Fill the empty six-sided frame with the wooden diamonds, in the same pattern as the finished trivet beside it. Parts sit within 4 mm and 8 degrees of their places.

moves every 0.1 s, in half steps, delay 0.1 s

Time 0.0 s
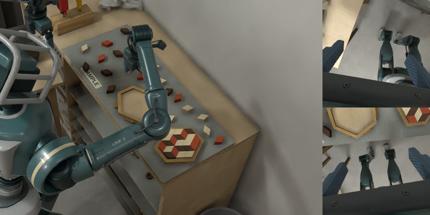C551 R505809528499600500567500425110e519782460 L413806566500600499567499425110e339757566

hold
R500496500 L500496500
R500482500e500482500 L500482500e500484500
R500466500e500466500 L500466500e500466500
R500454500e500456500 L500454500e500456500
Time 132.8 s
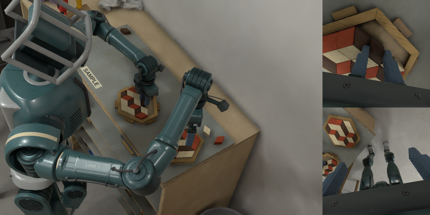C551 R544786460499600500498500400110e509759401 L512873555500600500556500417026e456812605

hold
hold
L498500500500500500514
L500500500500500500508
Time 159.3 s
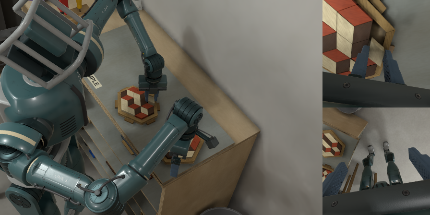C551 R536786432500600500474500404110e487759383 L518871557500600500600500508026e478775606

L496508497
L498508500
L498508500
hold
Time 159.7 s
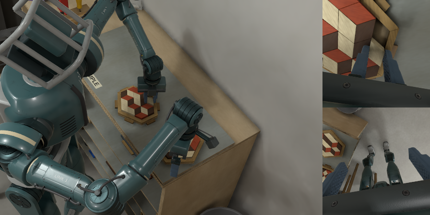C551 R536786432500600500474500404110e487759383 L517873556500600500600500508026e478778607

hold
L500502498500500500515
L500502500500500500508
hold
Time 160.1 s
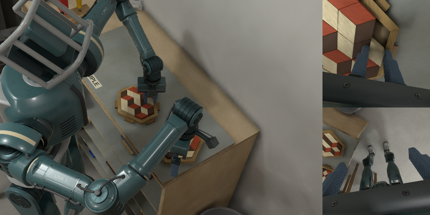C551 R536786432500600500474500404110e487759383 L517873556500600500600500508030e477779607

hold
L500500500
L500494500
L500486500
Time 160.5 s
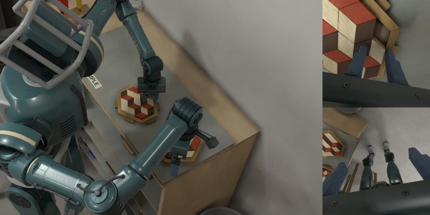C551 R536786432500600500474500404110e487759383 L517873556500600500600500508034e477779607

L498478502
L493476507
L472482529500498500500
L449490556500496500503
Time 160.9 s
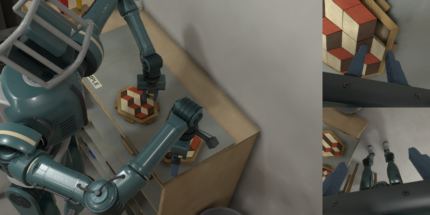C551 R536786432500600500474500404110e487759383 L516869557500600500600500508034e480769605

L429496576500494500500
L416498588500494500500
L411500593500494500500e485428471
L409500593500492500503
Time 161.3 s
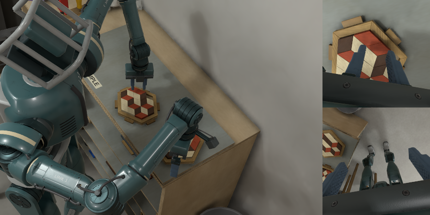C551 R536786432500600500474500404110e487759383 L502868572500600500599500511037e479746599

L409500593500492500500
L410500591500494500500
L408502590500494502500
L407500592502494502500
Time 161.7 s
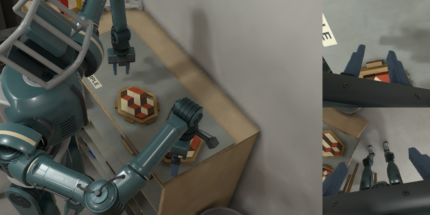C551 R536786432500600500474500404110e487759383 L483868591501600500599499517040e473737596

L409500593502492502500
L410500591500492500500
L410502591500494500500
L412504589502494500500e486532522
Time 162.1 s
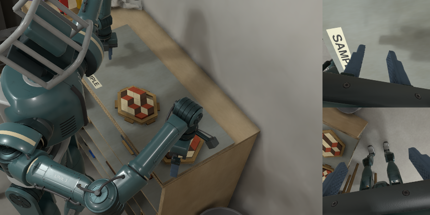C551 R536786432500600500474500404110e487759383 L463868611500600499598500522040e470738598

L417506584502494502500e490538522
L429508574500494500500e490542522
L452506550
L477504524502498500500
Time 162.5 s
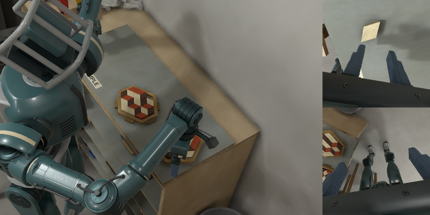C551 R536786432500600500474500404110e487759383 L445869629500600499597500526040e467746603

L490502510
hold
hold
hold
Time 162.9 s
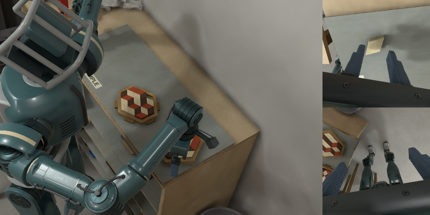C551 R536786432500600500474500404110e487759383 L442870633500600500596500527040e467749604

hold
hold
L496516499500504500500
L493530497500506500500
L496532497
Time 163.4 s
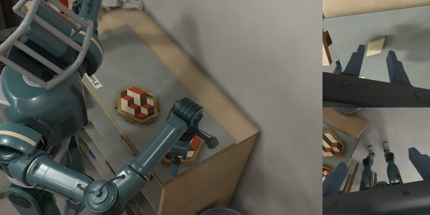C551 R536786432500600500474500404110e487759383 L442872632500600500597500525040e466750604

L498524500
L500514500
L500506500500500500481
hold
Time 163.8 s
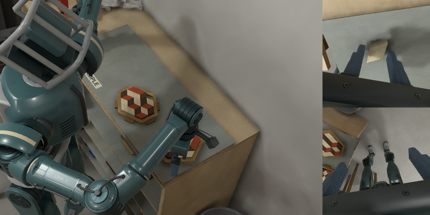C551 R536786432500600500474500404110e487759383 L441876632500600500597500524040e466754606

hold
L500500500
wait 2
L500498500
L500486500
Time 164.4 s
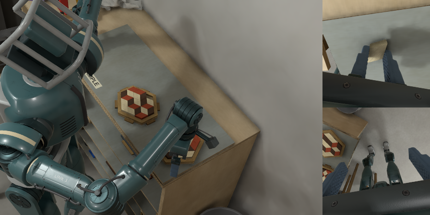C551 R536786432500600500474500404110e487759383 L441876632500600500597500524026e466754606

L500472500
L503460496
L510454492500498500500
L531464473500490500500
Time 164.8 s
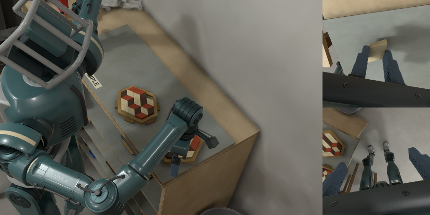C551 R536786432500600500474500404110e487759383 L441871632500600500597500524026e466750604

L556482452498482500500
L576494433498476500500
L585500424500472500500
L589500419500470500500
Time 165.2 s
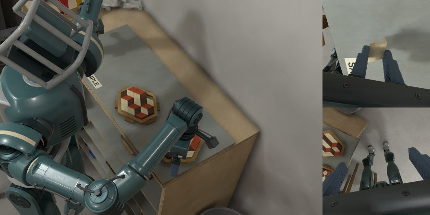C551 R536786432500600500474500404110e487759383 L452866622500600500593500536026e470741599

L591500417498470500500
L590500419498470498500
L591502417498470498500
L590500419498470500500
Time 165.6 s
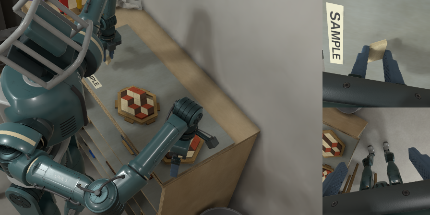C551 R536786432500600500474500404110e487759383 L472866605500600500583500556026e476736594

L590500419498470500500e524500490
L591500417498470498500e507510503
L591500417500472498500e501522514
L589502419500472500500e506536522
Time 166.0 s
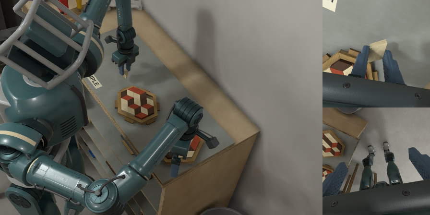C551 R536786432500600500474500404110e487759383 L491866587500600500568500574026e480736592

L590502419498470498500
L585504426498472498500
L573506434498476498500
L549506456500484500500
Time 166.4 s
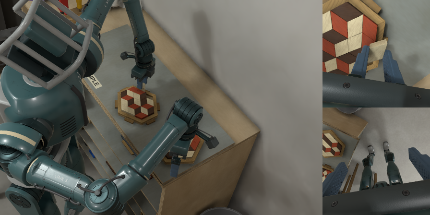C551 R536786432500600500474500404110e487759383 L510866571500600500550500586026e482747598

L526502479500492500500
L512500492
L503500496
hold
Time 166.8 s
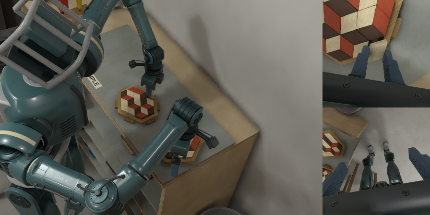C551 R536786432500600500474500404110e487759383 L517867564500600500543500590026e483756601

L500502500
hold
hold
hold
L502504500500498500500
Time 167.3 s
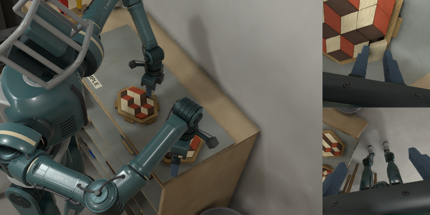C551 R536786432500600500474500404110e487759383 L517867564500600500544500590026e483756601

L504508503
L504514503
L500516500
L494512497
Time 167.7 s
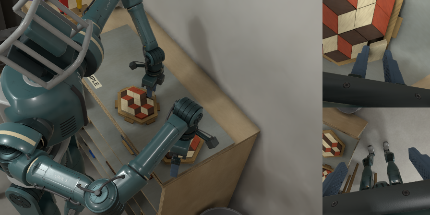C551 R536786432500600500474500404110e487759383 L518870565500600500543500590026e483758602

L491506494500500498500
L493504495
L496506497
L500510500
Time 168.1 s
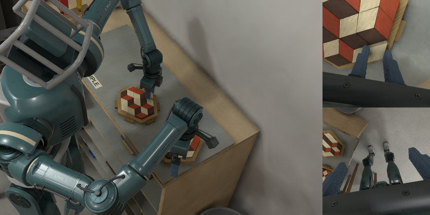C551 R536786432500600500474500404110e487759383 L517871564501600500543500590026e483760602

L500510500
L500506500
hold
hold
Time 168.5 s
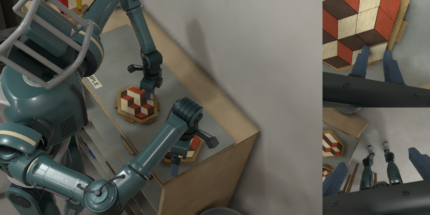C551 R536786432500600500474500404110e487759383 L517873564501600500543500590026e483763603

L500500500500500500514
L500500500500500500508
hold
hold
L500494500
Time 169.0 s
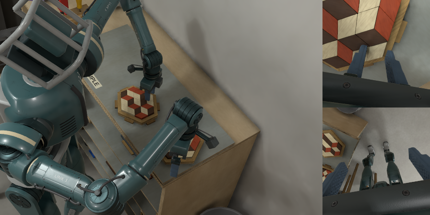C551 R536786432500600500474500404110e487759383 L517873564501600500543500590034e483763603

L500460500
L500422498
L500386498e480374457
L497374495500498502537e455380457
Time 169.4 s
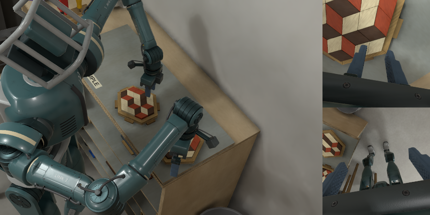C551 R536786432500600500474500404110e487759383 L517864564501600500543500590034e483752600

L495404485e459424470
L493452474500500502540
L493484464500500502540
L491498460500500500540
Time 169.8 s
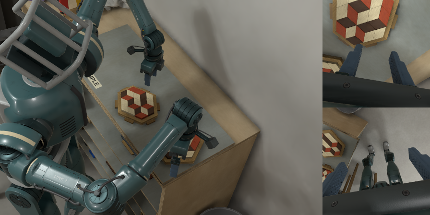C551 R536786432500600500474500404110e487759383 L516844561500600500542500591053e475735593

L491502460500500500538
L493500464
L494500477
L498500487
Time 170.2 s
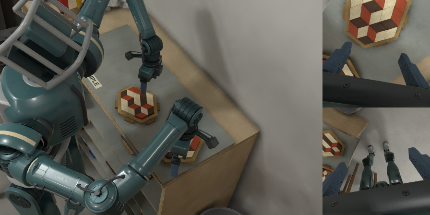C551 R536786432500600500474500404110e487759383 L514844552500600500542500591089e479735592

hold
hold
hold
hold
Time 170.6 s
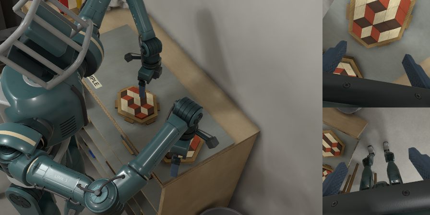C551 R536786432500600500474500404110e487759383 L514844551500600500542500591100e480735592

hold
hold
hold
hold
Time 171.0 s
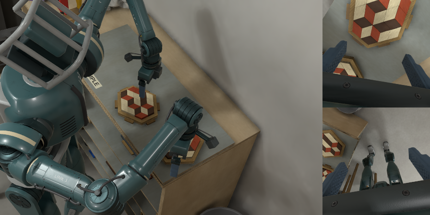C551 R536786432500600500474500404110e487759383 L514844551500600500542500591100e480735592

hold
hold
hold
hold
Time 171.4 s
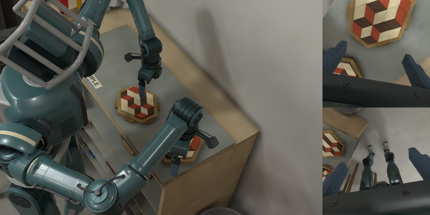C551 R536786432500600500474500404110e487759383 L514844551500600500542500591100e480735592

done
